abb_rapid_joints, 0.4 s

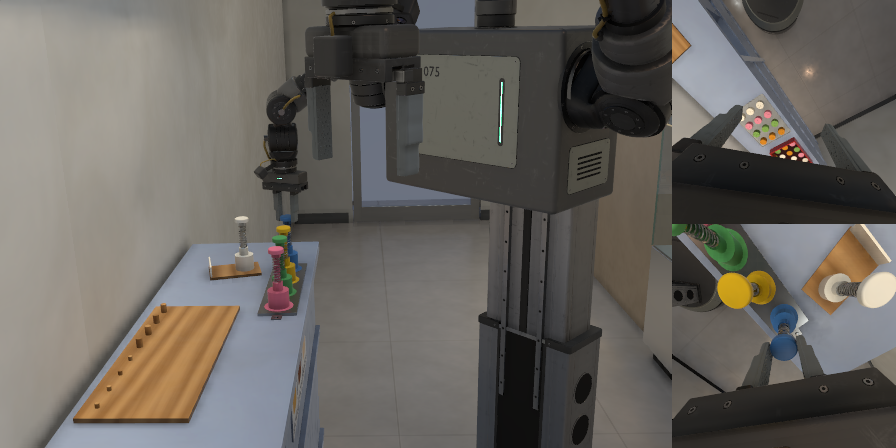R joints 75 131 -119 94 -50 7 -148, -44 -718 153, 0 0 -100, 37 -93 0, 34. L joints 137 15 -133 78 -75 50 142, 576 235 525, 0 0 -100, 0 100 0, 110. Torso joints 906. Base. Camera 1051 741 657, -63 -73 -28, -75 66 -3
T_ROB_R: MoveAbsJ [75.3,130.6,-118.5,94.1,-49.7,7.0,-148.2], vmax, fine, tool0;
T_ROB_R: g_MoveTo 34.1;
T_ROB_L: MoveAbsJ [137.0,14.8,-133.0,77.7,-74.9,49.6,141.9], vmax, fine, tool0;
T_ROB_L: g_MoveTo 110.0;
Set_torso [905.9];
Set_base [0.0,0.0,0.0];

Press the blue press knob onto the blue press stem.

T_ROB_R: MoveAbsJ [75.2,130.8,-118.5,94.2,-49.6,7.0,-148.2], vmax, fine, tool0;
T_ROB_R: g_MoveTo 25.1;
T_ROB_L: MoveAbsJ [137.0,14.8,-132.9,77.7,-74.9,49.5,141.9], vmax, fine, tool0;
Set_base [-0.1,0.0,0.0];
